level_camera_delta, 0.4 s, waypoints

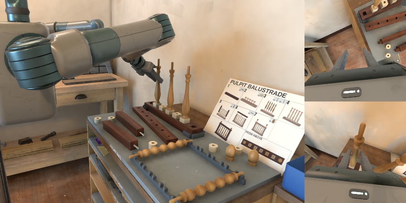R 39 281 1304, 57 61 56, 71 -1 -71, 36. L -248 249 1393, 25 97 6, 26 0 -97, 60. Base. Camera 497, 1 30 95, 100 -3 0

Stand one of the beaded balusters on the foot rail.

R464482427501500500514 L504503487500500500490 B500500500
